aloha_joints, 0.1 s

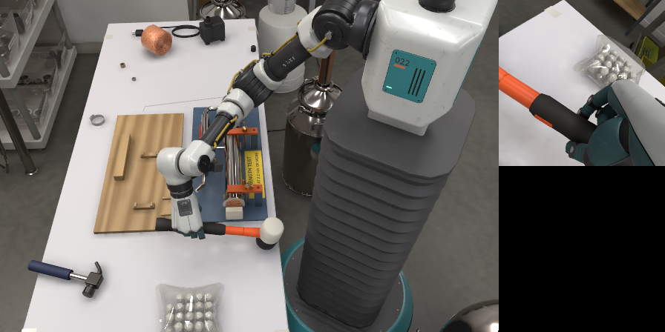R joints -5 39 96 62 -69 -37, 362 -368 823, -17 2 -99, 77 63 -12, 10, tips 16 26 125, 21 57 124, 7 46 60, -10 44 55, -22 42 51. Torso joints 442. Base. Camera 879 82 1870, -57 -32 -76, -50 87 0
[-0.089, 0.684, 1.684, 1.078, -1.206, -0.641, 0.10, 0.016, 0.026, 0.125, 0.021, 0.057, 0.124, 0.007, 0.046, 0.060, -0.010, 0.044, 0.055, -0.022, 0.042, 0.051, 0.442, 0.000, 0.000, 0.000]

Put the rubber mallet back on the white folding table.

[0.012, 0.520, 1.691, 0.734, -1.437, -0.521, 0.00, 0.010, 0.058, 0.113, 0.020, 0.037, 0.114, 0.007, 0.045, 0.063, -0.011, 0.042, 0.056, -0.021, 0.041, 0.051, 0.442, 0.000, 0.000, 0.000]
